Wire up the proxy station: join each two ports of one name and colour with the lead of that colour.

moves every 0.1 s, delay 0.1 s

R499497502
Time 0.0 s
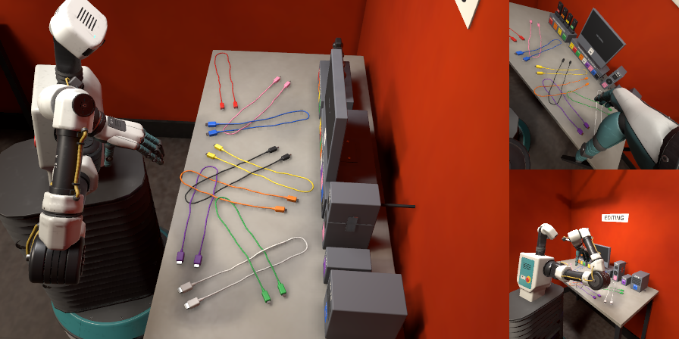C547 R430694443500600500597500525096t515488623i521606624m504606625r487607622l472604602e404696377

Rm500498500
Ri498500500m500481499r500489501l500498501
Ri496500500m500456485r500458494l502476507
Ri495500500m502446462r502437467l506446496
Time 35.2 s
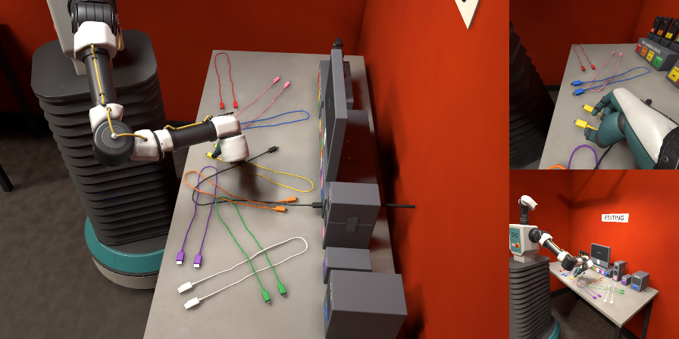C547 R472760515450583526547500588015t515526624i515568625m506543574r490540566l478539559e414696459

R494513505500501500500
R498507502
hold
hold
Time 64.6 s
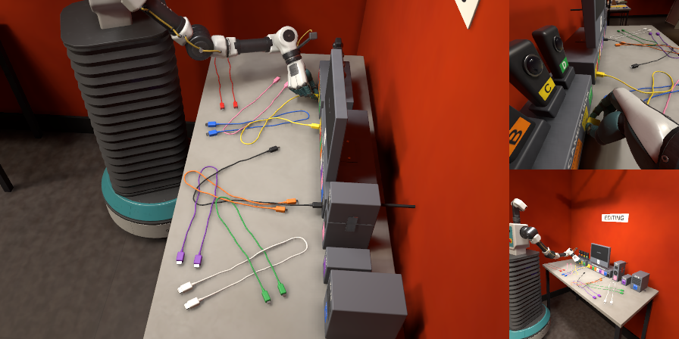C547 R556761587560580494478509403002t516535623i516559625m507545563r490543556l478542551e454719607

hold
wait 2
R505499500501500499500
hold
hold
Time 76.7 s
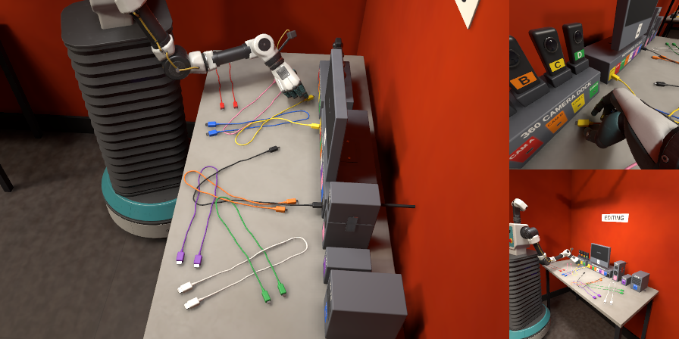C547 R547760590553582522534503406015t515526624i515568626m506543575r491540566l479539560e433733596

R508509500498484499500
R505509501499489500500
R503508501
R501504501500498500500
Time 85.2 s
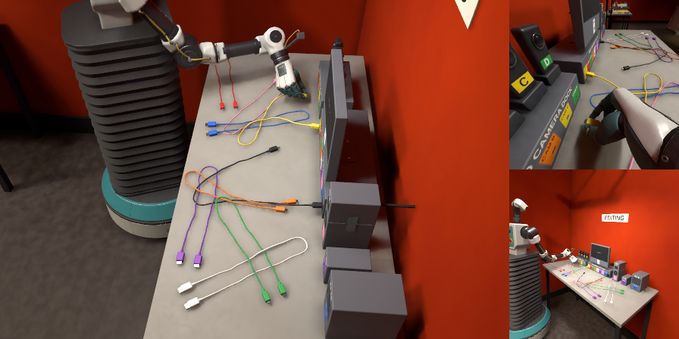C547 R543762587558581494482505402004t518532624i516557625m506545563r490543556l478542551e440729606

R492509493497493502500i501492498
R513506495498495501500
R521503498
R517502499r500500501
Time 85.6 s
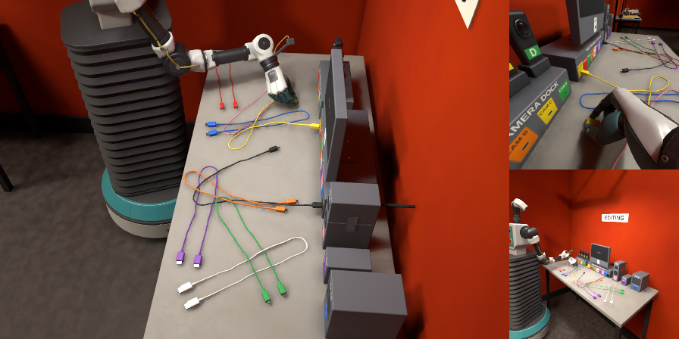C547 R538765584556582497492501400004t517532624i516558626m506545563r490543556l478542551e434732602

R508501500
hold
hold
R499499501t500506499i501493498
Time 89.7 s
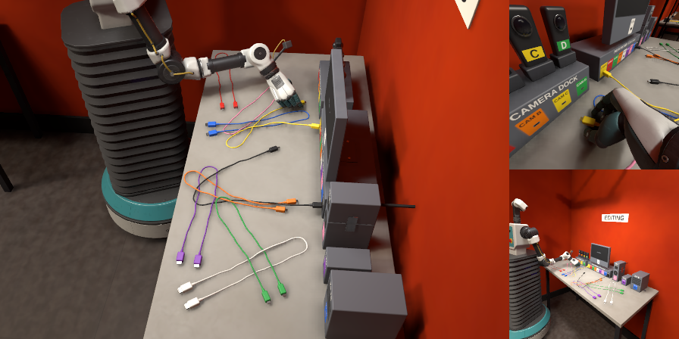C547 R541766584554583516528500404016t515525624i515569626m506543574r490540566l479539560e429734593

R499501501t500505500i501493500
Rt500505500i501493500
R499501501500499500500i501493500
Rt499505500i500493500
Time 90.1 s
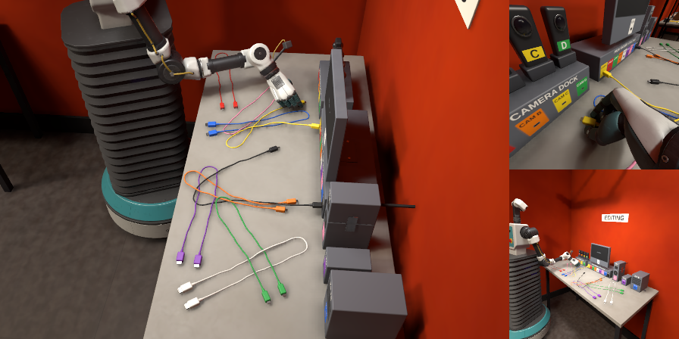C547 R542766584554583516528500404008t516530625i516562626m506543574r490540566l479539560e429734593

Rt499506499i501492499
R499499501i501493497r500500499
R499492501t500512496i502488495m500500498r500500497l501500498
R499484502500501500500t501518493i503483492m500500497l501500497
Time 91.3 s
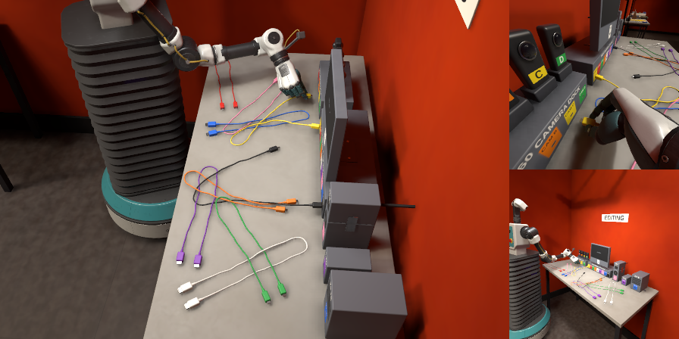C547 R548761587556583497495500400003t515532625i516557626m506544567r490540559l479539554e442728605

R505499500
Rm500501499r500501499l500501499
hold
hold
Rr499501499l500501500
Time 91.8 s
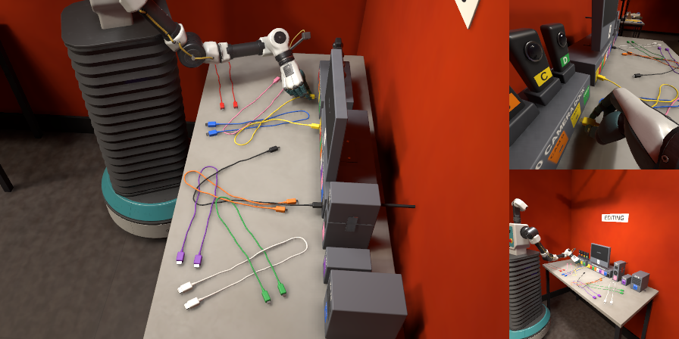C547 R550761587555583495493499400004t515532625i516557626m507545564r490541557l478541552e446725606

Rt502510497
R500497500500503500500i502491497m500500499r500501499l500501499
R501497500500506499500
R503496500500506499500
R502497500500504500500i501490497
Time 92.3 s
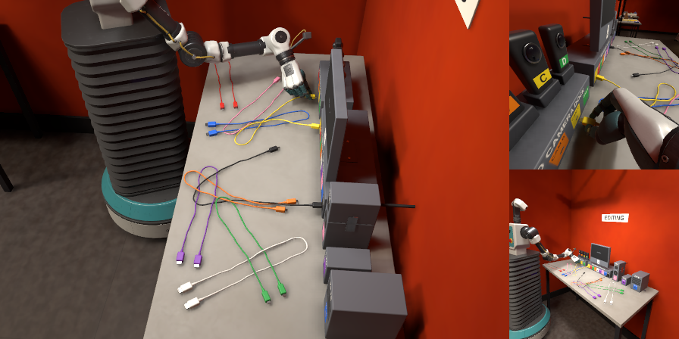C547 R551761586556583493489499401004t516533624i516558626m507545563r490542556l478542551e447724606

hold
hold
hold
R500497500
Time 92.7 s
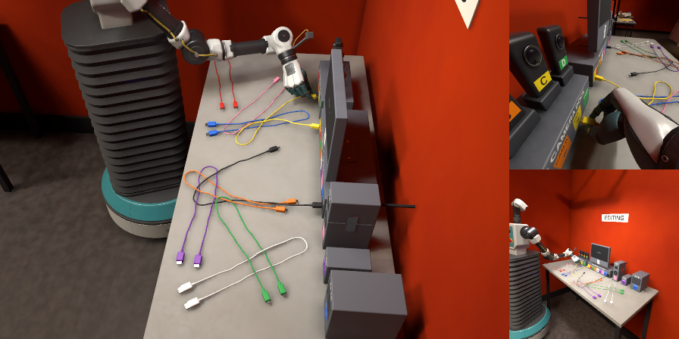C547 R552761586555583491485500401003t516533624i516558626m507545563r490543556l478542551e449723607

R501497501
R502497501
R502498501
R503498500
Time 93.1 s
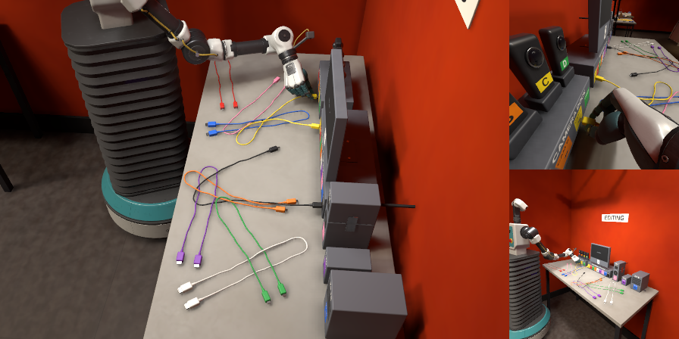C547 R552760586555583491485499401003t516533624i516558626m507545563r490543556l478542551e450723607

R503498500
Rt502511497i502488496
Rt503513496i502486494
Rt504515496i503484494
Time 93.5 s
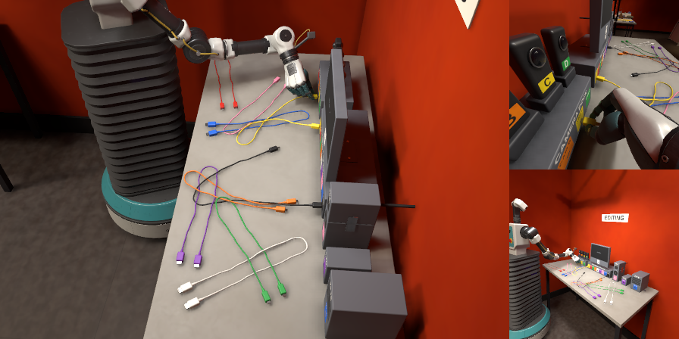C547 R553760586555583491485499401003t515533624i516558626m507545563r490543556l478542551e451722607

Rt504517494i503482493
Rt504519493i503481492
R502498501501501499500t505528488i505472486
R504499502502502498500t506530487i507469484
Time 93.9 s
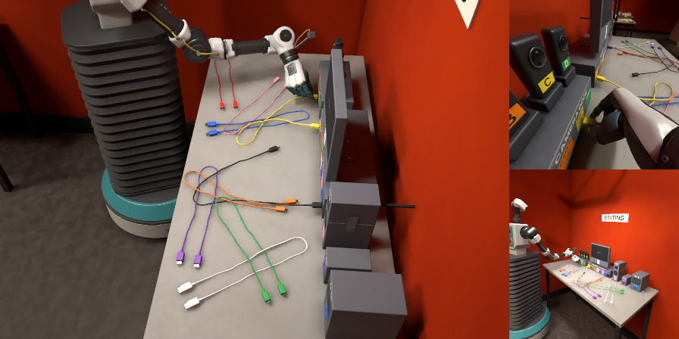C547 R553760586555583491485499401002t515534624i516558626m507545563r490543556l478542551e451722607

R504499502502503498500i507468484
R504498502
Ri507468483
Rt507530487
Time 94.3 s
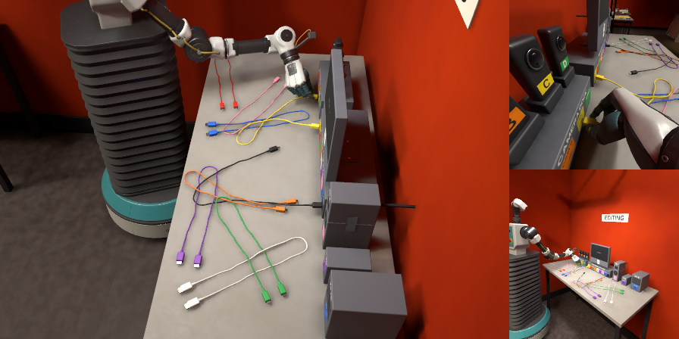C547 R553760586556582491482502402002t514534624i516558626m507545563r490543556l478542551e452721607

hold
hold
R506499502501501498500t508531486i507467482
R507499503502503497500
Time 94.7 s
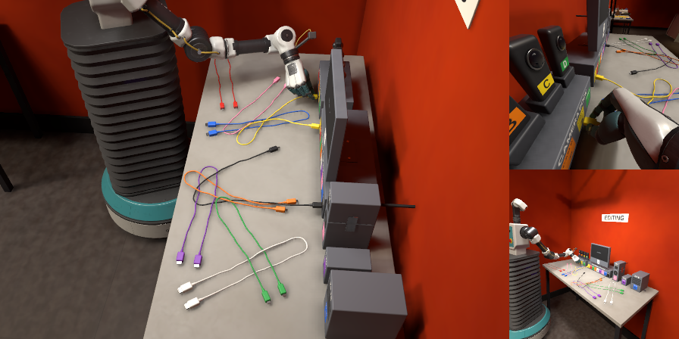C547 R553760586556582491482502402001t514535624i516558626m507545563r490543556l478542551e452721607

R507499503
hold
hold
hold
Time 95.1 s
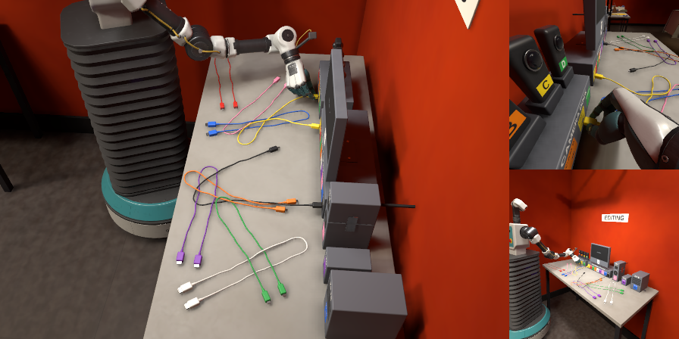C547 R554761586557582491479503402001t514535624i516558626m507545563r490543556l478542551e453720608

R509498503502501498500
R510498503503503497500t509531485i508466481
R510498503t505532485i507466481
hold
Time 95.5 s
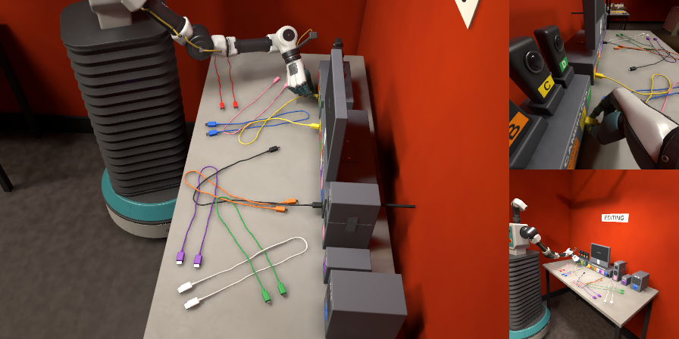C547 R555761587558581491477506403001t513535623i516558626m507545563r490543556l478542551e454719608

hold
Rt509529486
hold
R504498502t505516495i503481493
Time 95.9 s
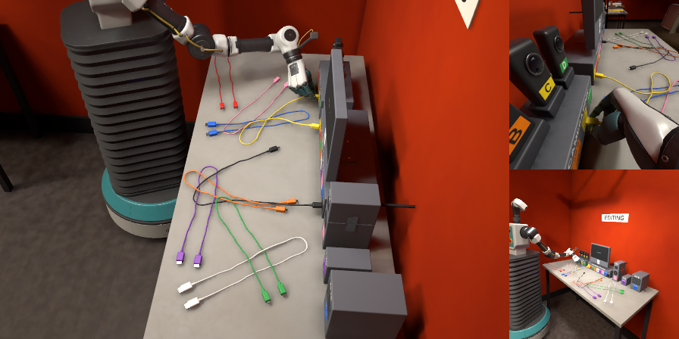C547 R556761587558581491476506403000t510536623i516559626m507545563r490543556l478542551e455719608

R501498501t499500500i500499500
R500498501t500498500i500502500
R499499501t500496500i500503500
R498498501t502491501i500508499m500500502r500499502l500499501
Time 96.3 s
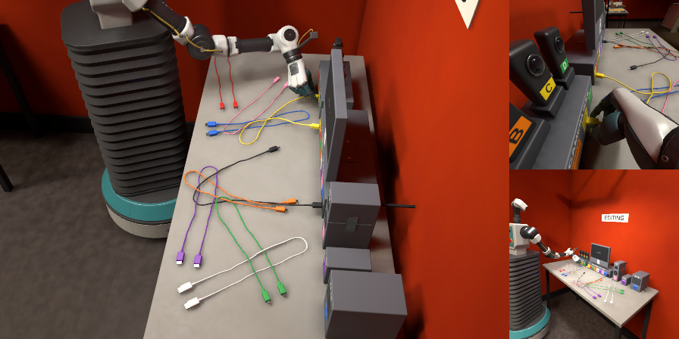C547 R556760587559580491477507403004t509535623i515562627m507545563r490543556l478542551e454719608

R496497501t504492501i500507498m500499505r500497503l501497503
R490492500t504495501i500504499m500499504r500498506l500499504
R481487499m500499507r500499504l500499503
R474483490500499500500i500499500m500500506r500500503l500501504
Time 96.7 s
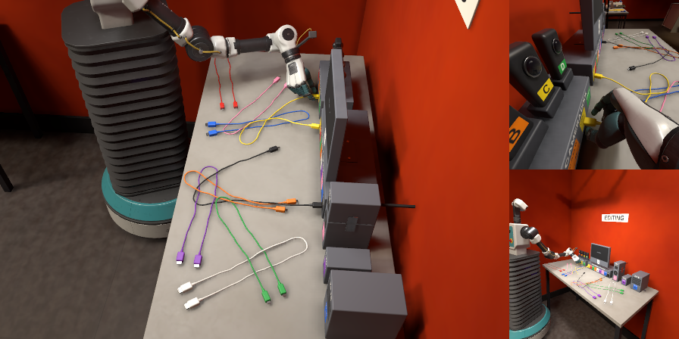C547 R554759587559580491477507403014t513527624i515569625m507543568r490540561l478540554e452721608

R470482475500498500500t501500500m500500502r500500502l501499504
R473485457499497500500m500500502r500500502l501499504
R478489445499496500500m499500502r500500502
R483492440499495501500r500500502
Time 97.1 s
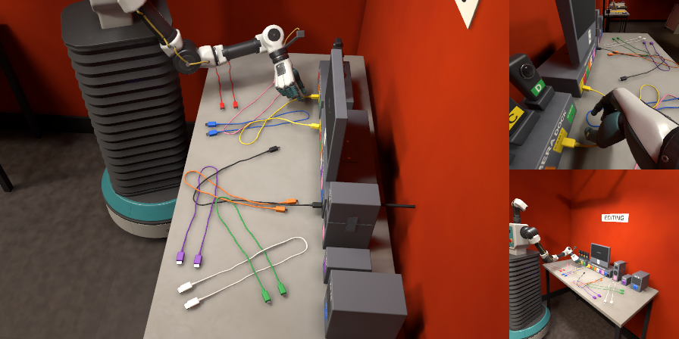C547 R543753574559580493480506402014t514526624i516568625m507543572r490540564l479539559e442728599

R485492439499494501500r500500502
R486492438499494501500
R486493439499494500500
R485494438499493500500
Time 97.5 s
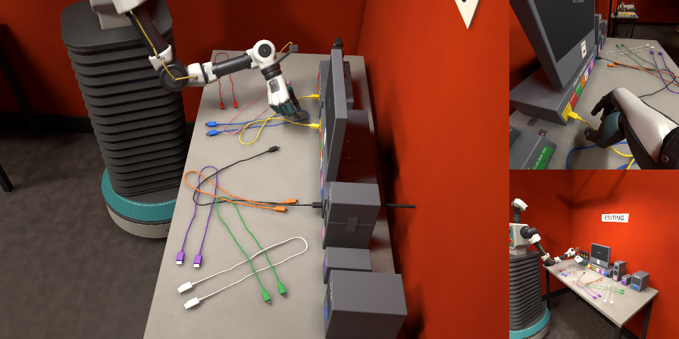C547 R537751549559581497488505401014t514526624i516568625m506543574r490540566l479539560e434730575

R485495439499493501500
R485496439498493501500
R486498439498493501500
R486499438499493501500
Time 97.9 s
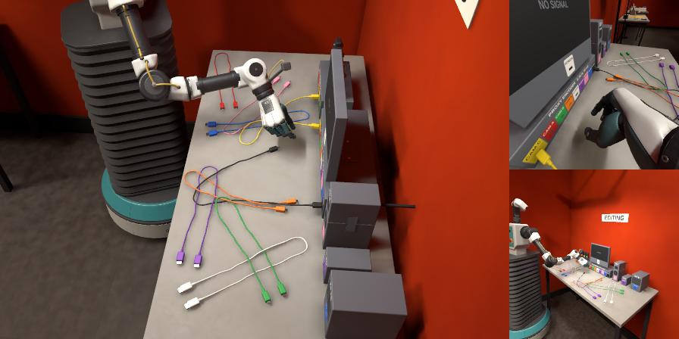C547 R531750524558582502498503400014t515526624i516568625m506543574r490540566l479539560e424719546

R486500439499494501500
R485501438499494500500
R486501438498494500500
R487501441499494500500
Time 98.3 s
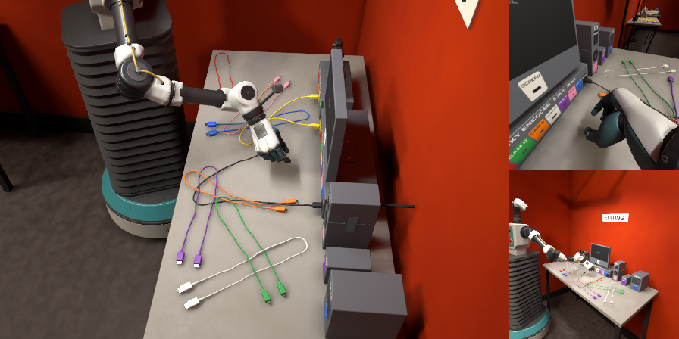C547 R525752499557582506507502400014t515526624i516568625m506543574r490540566l479539560e417696524

R488501445499495501500
R489501452499497501500
R491502460499498500500
R495503472
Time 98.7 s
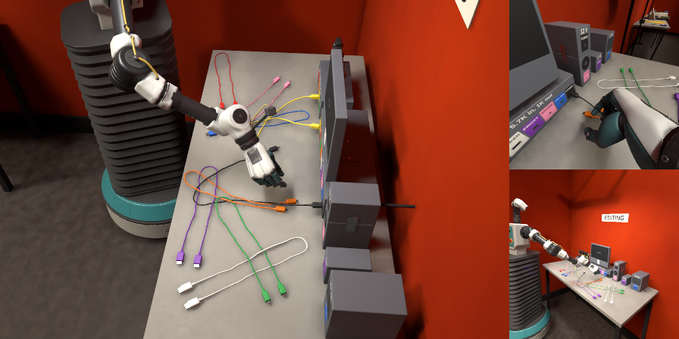C547 R521753477556583509513501401014t515526624i516568625m506543574r490540566l479539560e417683518

R498505483499499500500
R501504493
hold
hold
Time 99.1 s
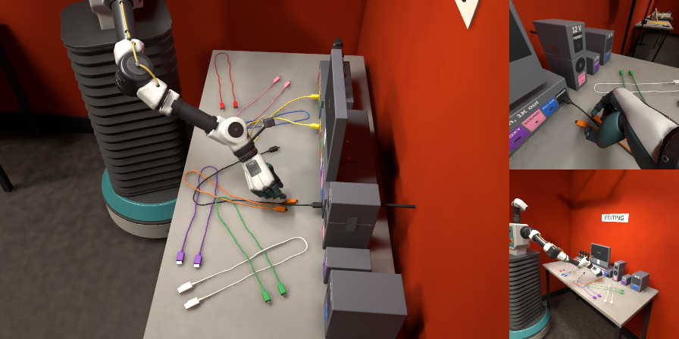C547 R520756470556582509515501401014t515526624i516568625m506543574r490540566l479539560e418690521

hold
hold
R499498502
R503501504t501503500i500497500
R510506508500501500500t501499500i500501500
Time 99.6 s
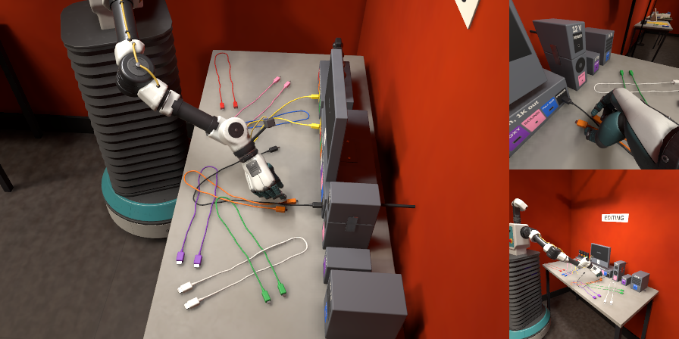C547 R521756470556583509515500401014t515527624i516568625m506543574r490540566l479539560e418691522

R513511510i499500500
R510513508
R505511502499501501500t500499500
R501506497
